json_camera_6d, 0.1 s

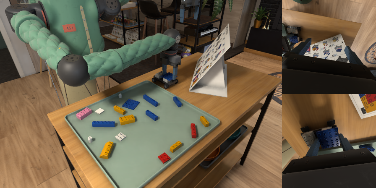R 158 -106 1047, 3 83 55, 64 41 -65, 63. L 290 -456 1140, 3 83 55, 82 -34 47, 110. Base. Camera 558, -3 -83 -55
{"right": {"position": [0.158, -0.106, 1.047], "rotation": [0.766, -0.378, 0.520, 0.642, 0.406, -0.651], "gripper": 0.063}, "left": {"position": [0.290, -0.456, 1.140], "rotation": [-0.574, -0.439, 0.691, 0.818, -0.337, 0.466], "gripper": 0.110}, "base": [0.000, 0.000, 0.000]}

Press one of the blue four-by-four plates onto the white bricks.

{"right": {"position": [0.158, -0.100, 1.051], "rotation": [0.766, -0.377, 0.521, 0.642, 0.406, -0.650], "gripper": 0.053}, "left": {"position": [0.290, -0.457, 1.140], "rotation": [-0.574, -0.438, 0.692, 0.818, -0.338, 0.465], "gripper": 0.110}, "base": [0.000, 0.000, 0.000]}
